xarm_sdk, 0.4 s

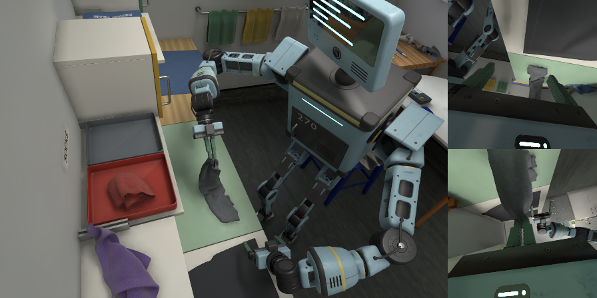R 468 -199 225, 31 71 -63, -92 40 0, 6. L 502 134 79, -36 -66 -67, 88 -48 0, 110. Base. Camera 923 271 1012, -49 -45 -75, -75 66 10
right.set_servo_cartesian([468.4, -198.9, 225.3, 180.0, 50.9, -113.4])
right.set_gripper_position(47)
left.set_servo_cartesian([501.6, 134.4, 78.9, 179.9, 48.3, 61.4])
left.set_gripper_position(850)
base.move(0.0, 0.0, 0.0)

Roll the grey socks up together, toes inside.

right.set_servo_cartesian([449.7, -247.9, 177.1, 180.0, 47.6, -113.5])
right.set_gripper_position(42)
left.set_servo_cartesian([501.6, 134.4, 78.8, 179.9, 48.3, 61.5])
base.move(0.1, 0.0, 0.0)
